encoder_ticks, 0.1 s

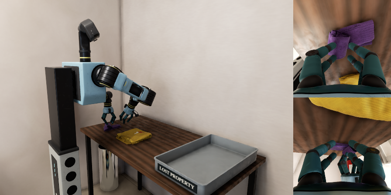R joints 61 7 -89 77 82 -57 -131, 407 140 96, -13 48 -87, -97 -26 0, 30, tips 18 -23 131, 19 23 131, -19 23 131, -19 -23 131. L joints 47 72 -84 124 -124 68 46, 338 266 63, 4 0 -100, 98 -21 4, 28, tips 19 22 131, 19 -22 131, -19 -22 131, -19 22 131. Torso joints 810. Base. Camera -429 -1134 562, 63 76 -18, 77 -64 0
2748,2131,1036,2921,2980,1402,560,30,18,-23,131,19,23,131,-19,23,131,-19,-23,131,2586,2865,1093,3458,642,2823,2572,28,19,22,131,19,-22,131,-19,-22,131,-19,22,131,810,0,0,2048

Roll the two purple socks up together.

2748,2131,1036,2921,2980,1402,561,29,18,-23,131,19,23,131,-19,23,131,-19,-23,131,2582,2877,1093,3467,638,2809,2572,28,18,23,131,19,-22,131,-19,-22,131,-19,21,131,810,0,0,2048
